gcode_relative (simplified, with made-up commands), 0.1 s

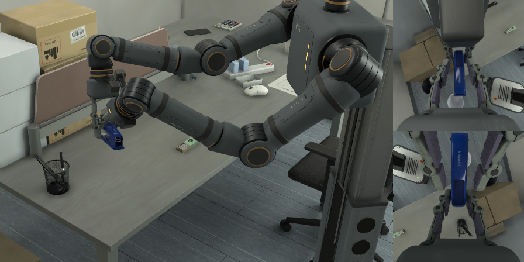R 653 -24 392, -3 33 -94, 94 32 8, 33. L 636 16 440, 29 -67 -68, -94 -32 -8, 42. Camera 640 1387 1196, -15 -86 -49, -99 14 4

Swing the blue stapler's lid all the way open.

T1 G91 G1 X0.0 Y0.0 Z0.0 A0.0 B0.0 C0.0 S0.0
T2 G91 G1 X0.5 Y-1.4 Z-3.3 A0.2 B-0.2 C0.0 S41.7
